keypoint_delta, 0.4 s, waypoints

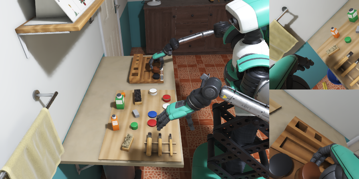R 96 795 1378, -10 99 2, -97 -10 22, 45, tips 14 16 124, 24 76 125, 6 75 125, -10 42 56, -22 42 51. L 110 594 585, 0 100 0, 97 0 -26, 96, tips 15 12 123, 21 -106 124, 4 -106 125, -13 -107 122, -28 -104 102. Base. Camera 857, -5 58 81, 100 8 0

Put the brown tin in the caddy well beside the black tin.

R500505499486498504515501497t501515497i499493499m500491498r500500500l501499501 L500500500 B500500500
